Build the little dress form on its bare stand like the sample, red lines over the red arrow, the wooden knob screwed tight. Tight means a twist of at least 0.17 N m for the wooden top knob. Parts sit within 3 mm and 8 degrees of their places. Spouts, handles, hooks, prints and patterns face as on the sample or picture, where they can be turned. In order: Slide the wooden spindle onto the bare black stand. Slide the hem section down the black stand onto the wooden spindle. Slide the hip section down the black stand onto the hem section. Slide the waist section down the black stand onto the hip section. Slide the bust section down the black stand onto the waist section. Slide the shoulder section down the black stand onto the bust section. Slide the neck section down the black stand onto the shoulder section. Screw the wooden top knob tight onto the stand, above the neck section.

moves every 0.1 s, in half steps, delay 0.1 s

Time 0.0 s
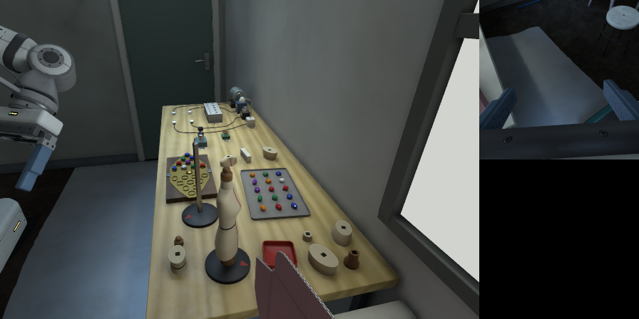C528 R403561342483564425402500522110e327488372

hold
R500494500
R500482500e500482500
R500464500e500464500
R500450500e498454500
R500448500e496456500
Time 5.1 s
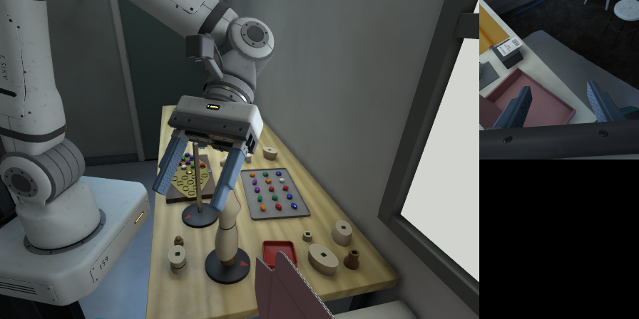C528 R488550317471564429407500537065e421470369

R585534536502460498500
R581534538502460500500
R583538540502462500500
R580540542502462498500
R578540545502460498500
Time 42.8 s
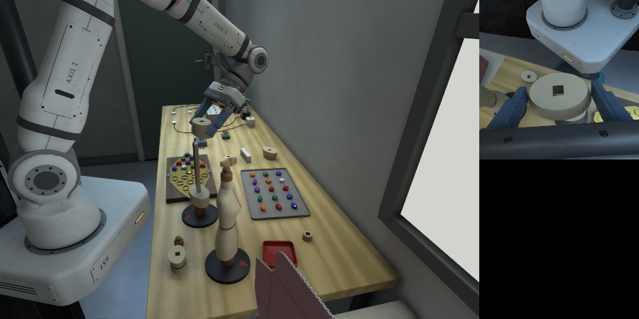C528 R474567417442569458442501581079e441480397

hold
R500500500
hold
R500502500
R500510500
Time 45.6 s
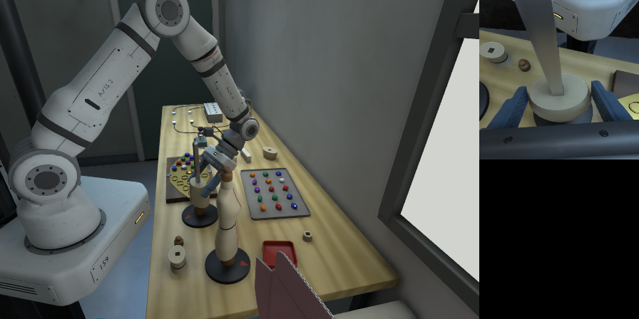C528 R470614419440569460445500583079e460497411

hold
hold
hold
hold
R500500500500500500527
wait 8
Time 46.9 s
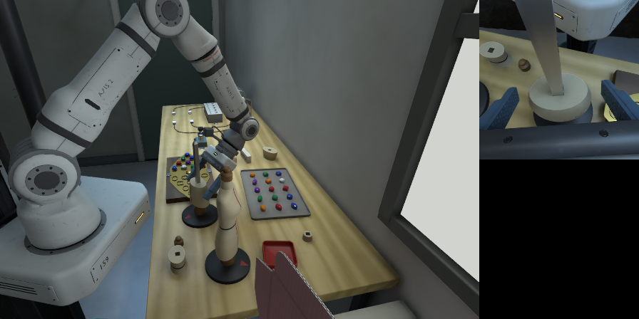C528 R470614419440569460445500583106e460497411

R509490507
R523474516
R540454526
R553438535
R559430540
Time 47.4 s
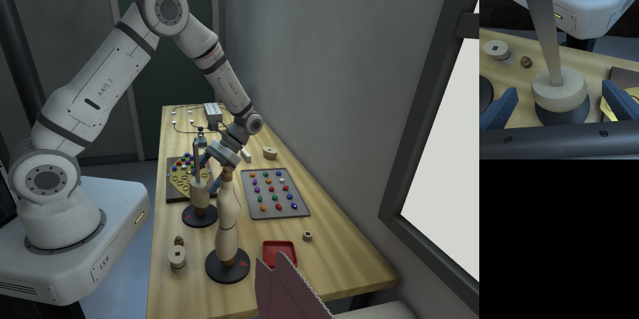C528 R475609422440569460445500583106e460497411

R559432540
R542450528
R519478512
hold
hold
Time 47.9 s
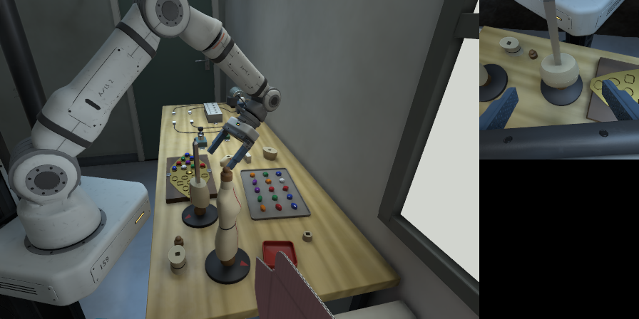C528 R487596430440569460445500583106e461497411

hold
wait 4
B499500502
B494500511
B484500528
R494498501 B474499550
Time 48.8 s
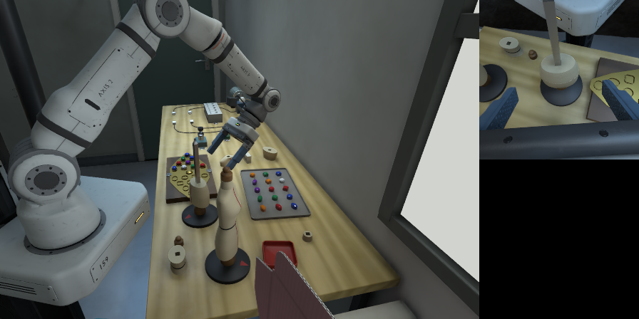C528 R486596430440569460445500583106e460497412

B466499568
R498500504 B462500582
B463499593
R498500502500498500500 B467499596
B473500587
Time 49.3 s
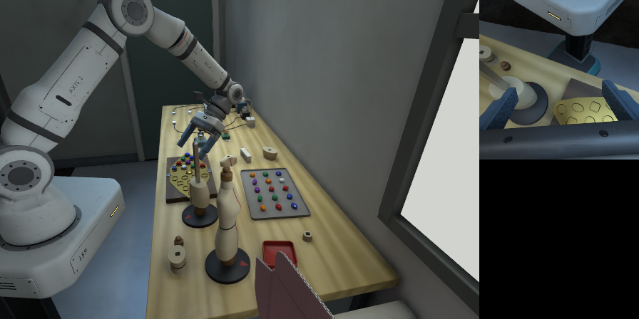C528 R458596445446569452433500574106e436498423

B483500573
B494500552
hold
R506500497
R501498494500502500500
